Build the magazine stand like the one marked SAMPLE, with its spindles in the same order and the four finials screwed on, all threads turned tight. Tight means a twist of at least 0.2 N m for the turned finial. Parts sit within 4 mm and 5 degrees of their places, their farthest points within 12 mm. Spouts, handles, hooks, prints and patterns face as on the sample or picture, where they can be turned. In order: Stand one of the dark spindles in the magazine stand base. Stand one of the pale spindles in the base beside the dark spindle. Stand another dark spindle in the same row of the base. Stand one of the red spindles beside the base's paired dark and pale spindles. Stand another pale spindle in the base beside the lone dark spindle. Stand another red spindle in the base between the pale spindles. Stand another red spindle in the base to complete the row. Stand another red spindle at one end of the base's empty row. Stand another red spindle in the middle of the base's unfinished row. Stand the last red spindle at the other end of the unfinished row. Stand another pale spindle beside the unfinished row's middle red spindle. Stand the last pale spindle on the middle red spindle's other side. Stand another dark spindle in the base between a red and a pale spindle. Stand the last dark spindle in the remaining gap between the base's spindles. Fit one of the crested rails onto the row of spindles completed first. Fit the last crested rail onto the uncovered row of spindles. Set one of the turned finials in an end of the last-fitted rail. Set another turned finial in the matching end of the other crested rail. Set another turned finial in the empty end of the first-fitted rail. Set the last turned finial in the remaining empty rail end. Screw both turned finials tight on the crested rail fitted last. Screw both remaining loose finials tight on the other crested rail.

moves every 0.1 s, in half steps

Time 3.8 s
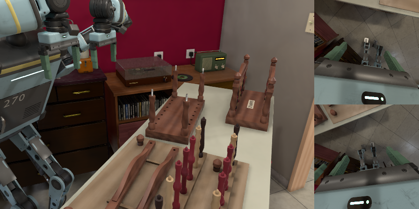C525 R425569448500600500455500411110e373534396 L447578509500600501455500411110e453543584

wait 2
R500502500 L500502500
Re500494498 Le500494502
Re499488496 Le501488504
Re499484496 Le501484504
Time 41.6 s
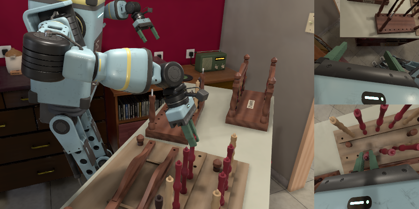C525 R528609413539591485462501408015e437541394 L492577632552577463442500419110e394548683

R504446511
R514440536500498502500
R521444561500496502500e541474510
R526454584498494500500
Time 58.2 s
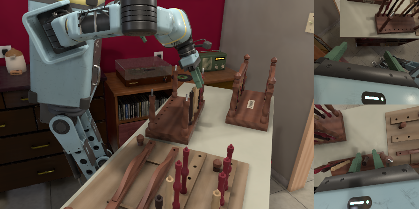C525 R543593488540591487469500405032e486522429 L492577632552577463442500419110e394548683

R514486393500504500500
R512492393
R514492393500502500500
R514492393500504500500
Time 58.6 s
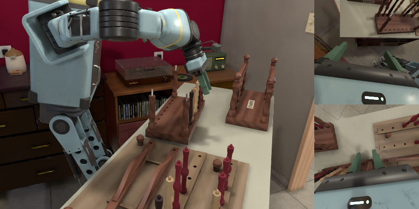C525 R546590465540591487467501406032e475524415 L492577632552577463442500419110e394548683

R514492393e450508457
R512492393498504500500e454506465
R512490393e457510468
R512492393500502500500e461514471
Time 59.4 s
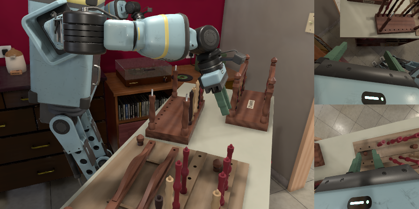C525 R552587419539591485463501407032e458529403 L492577632552577463442500419110e394548683

R511532406500504500500
R510542429
R507548454
R504542479
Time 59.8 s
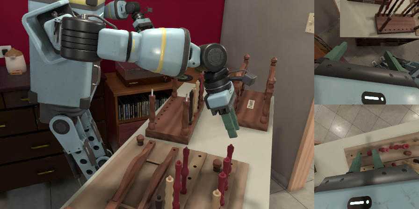C525 R553595404538591485462501408032e458533402 L492577632552577463442500419110e394548683

R501528494
hold
R500504502
R500500502
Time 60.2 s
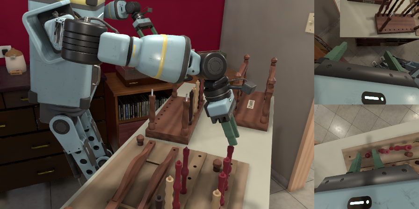C525 R554600403539591485462501408032e458534402 L492577632552577463442500419110e394548683

hold
R500502500
R500510500
R500520500
R500538500
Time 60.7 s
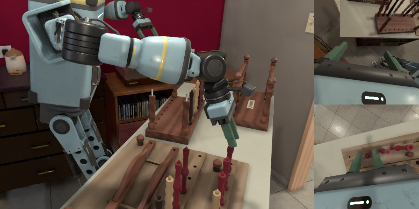C525 R554601403539591485462501408032e458534402 L492577632552577463442500419110e394548683

R500550500
R500544500
R500528500
R500514500
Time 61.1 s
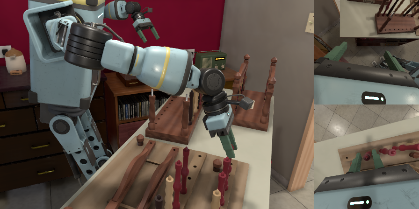C525 R554611403539591485461501408032e460537403 L492577632552577463442500419110e394548683

hold
hold
R500500500500500500468
hold
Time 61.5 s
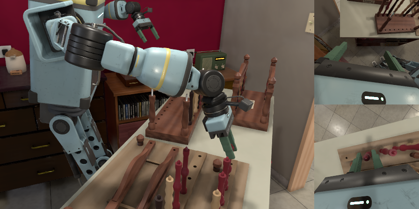C525 R554611403539591485461501408022e460537403 L492577632552577463442500419110e394548683

hold
hold
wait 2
R500490500
R500476500
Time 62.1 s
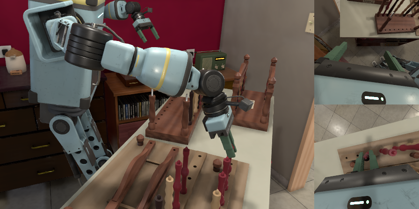C525 R554610403539591485461501408016e460537403 L492577632552577463442500419110e394548683

R501456506
R501444516e496478499
R503440542
R505444571
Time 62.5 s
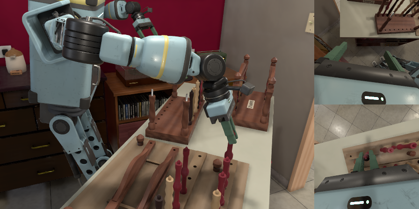C525 R554601405539591485461501408016e459533403 L492577632552577463442500419110e394548683

R503456593
R501470604
R503482610
R503490612e543478532
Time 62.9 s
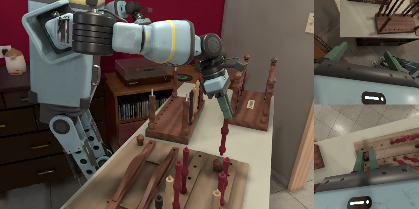C525 R554592428539591484461501408016e464529406 L492577632552577463442500419110e394548683

R509492612e549476539
R513492612e555478546
R516492613e556482552
R519490610e557484559
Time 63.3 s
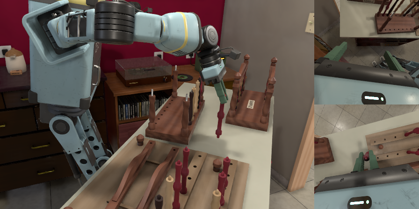C525 R556591449538591484461500408016e476525416 L492577632551577463442500419110e394548683

R519490610e554484564
R515492611e553486569
R511492612e549488569
R507494611e546490572
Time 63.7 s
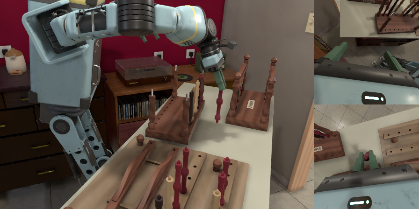C525 R560589476538591484461500408016e487522431 L492577632551577463442500419110e394548683

R499494611e540490573
R490496610e534490573
R474502608502498500500
R461510604
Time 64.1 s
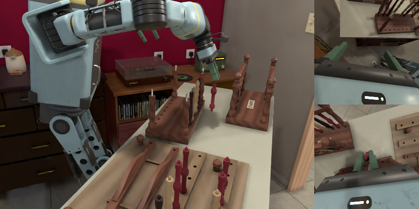C525 R558588499538591485462501408016e495520446 L492577632552577463442500419110e394548683

R446518593
R439530580
R446544556
R462550533
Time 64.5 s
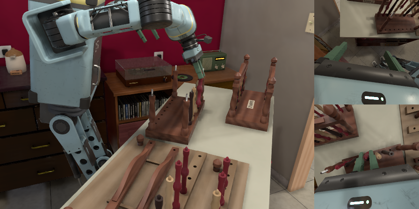C525 R546594516539591485462501407016e499522456 L492577632552577463442500419110e394548683

R481544514
R495530503
R500514500
R500504500
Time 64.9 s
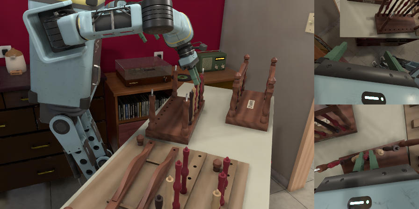C525 R544601518539591485462501407016e500525458 L492577632552577463442500419110e394548683

hold
hold
R500508500498500500500
R500514500498500502500
R500516500
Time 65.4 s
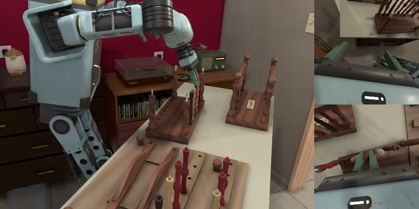C525 R543602518538591484462500407016e500526459 L492577632552577463442500419110e394548683

R502514500
R500514500
R500516500
R500522500
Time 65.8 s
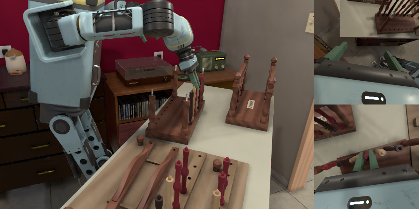C525 R544606518538591485462500407016e500528459 L492577632552577463442500419110e394548683

R500528500
R502532498
R504530497
R504524497
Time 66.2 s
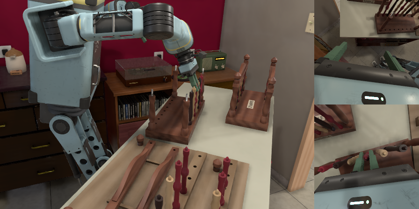C525 R544609518538591484462500407016e501530460 L492577632552577463442500419110e394548683

hold
hold
hold
R500514498e500498502
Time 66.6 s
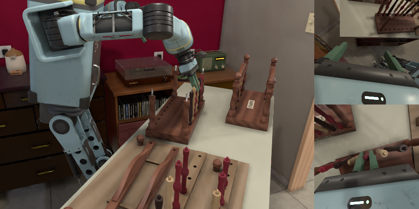C525 R544609518539591484462500408016e501530460 L492577632551577463442500419110e394548683

R498504498500500502516
R498502498
hold
hold
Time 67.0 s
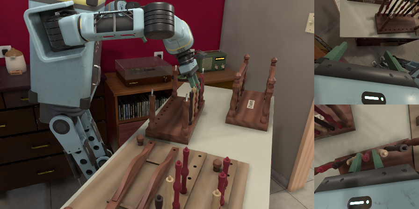C525 R544610518538591485462500408032e501529460 L492577632552577463442500419110e394548683

hold
hold
hold
R500492500
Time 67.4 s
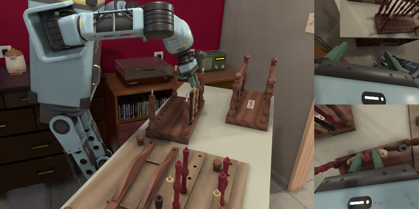C525 R544609518538591485462500408032e501529460 L492577632552577463442500419110e394548683

R500478498
R498460490
R495448478
R489444449
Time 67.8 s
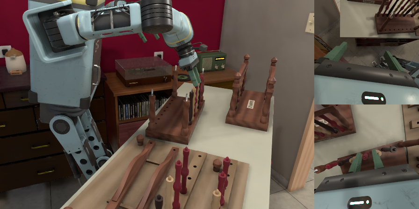C525 R543600515538591485462500407032e499524456 L492577632552577463442500419110e394548683

R486450421500502500500
R484462403
R482474395
R481484392498504500500
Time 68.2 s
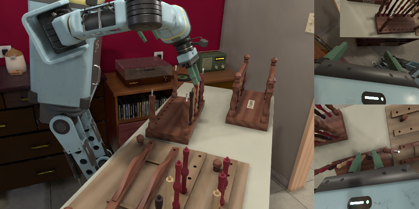C525 R539592494538591485461501408032e491520438 L492577632552577463442500419110e394548683

R481488392e443496414
R481492392e437500415
R481494392500502500500e431508416
R481498390500504500500
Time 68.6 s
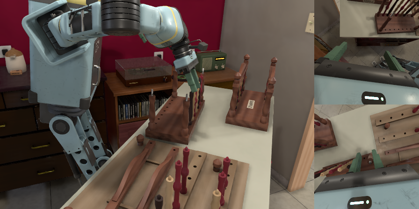C525 R535590471538591484459501409032e477520419 L492577632551577462442500419110e394548683

R481492392500504500500
R479494390
R479492390498502500500
R481490392498504500500
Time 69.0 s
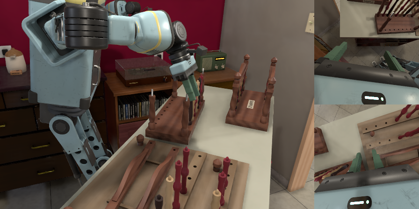C525 R531589448538591483458500409032e460526404 L492577632552577462442500419110e394549683

R481490392
R481490392500504500500
R479494390
R479500392
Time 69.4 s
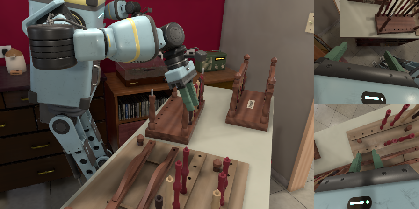C525 R527587427538591482456501410032e442535396 L492577632552577462442500419110e394549683

R481506392500502500500
R482518395500504500500
R482530404
R486544425498502500500
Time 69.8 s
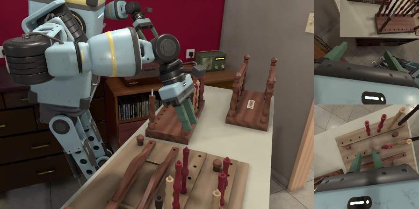C525 R523591403537591482454501411032e430542393 L492577632552577463442500419110e394548683

R490550451
R495542477
R498528492
R500514500
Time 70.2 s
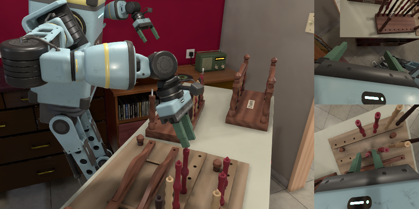C525 R522599398537591481454500411032e427544393 L492577632552577463442500419110e394548683

R500506502
hold
hold
R500510500
R500522500
